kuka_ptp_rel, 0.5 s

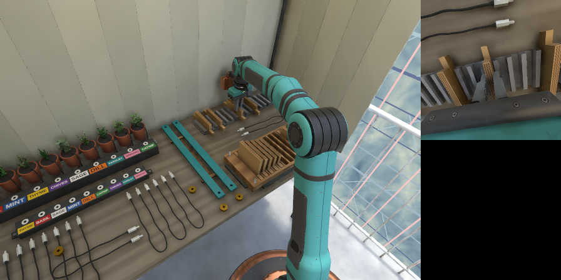R joints 8 20 85 0 75 -21, 839 -106 59, 0 0 -100, -23 97 0, 13. Base. Camera -26 397 805, 66 -27 -70, -36 -93 3

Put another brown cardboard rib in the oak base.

PTP_REL {A1 0.83, A2 -2.57, A3 0.26, A4 0.21, A5 1.89, A6 -0.88}
GRIP(10.5)
